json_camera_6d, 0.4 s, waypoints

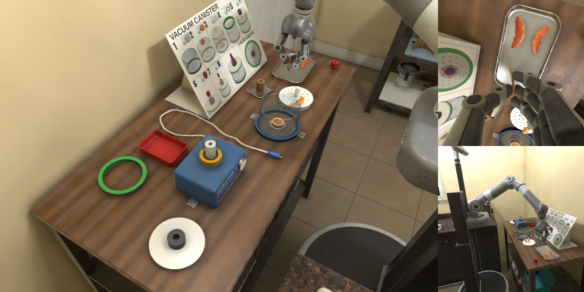R 257 -318 1252, -8 65 75, 94 29 -15, 0, tips 0 -8 173, 30 11 179, 0 14 177, -30 11 178. Base. Camera 776, 0 -68 -73
{"arm": {"position": [0.257, -0.318, 1.252], "rotation": [0.320, -0.699, 0.640, 0.944, 0.294, -0.150], "gripper": 0.000, "thumb": [0.000, -0.008, 0.173], "index": [0.030, 0.011, 0.179], "middle": [0.000, 0.014, 0.177], "ring": [-0.030, 0.011, 0.178]}, "base": [0.000, 0.000, 0.000]}

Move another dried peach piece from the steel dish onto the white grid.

{"arm": {"position": [0.288, -0.278, 1.164], "rotation": [-0.149, -0.725, 0.672, 0.956, 0.068, 0.285], "gripper": 0.000, "thumb": [0.000, 0.006, 0.165], "index": [0.030, 0.009, 0.178], "middle": [0.000, -0.001, 0.171], "ring": [-0.030, 0.011, 0.178]}, "base": [0.000, 0.000, 0.000]}
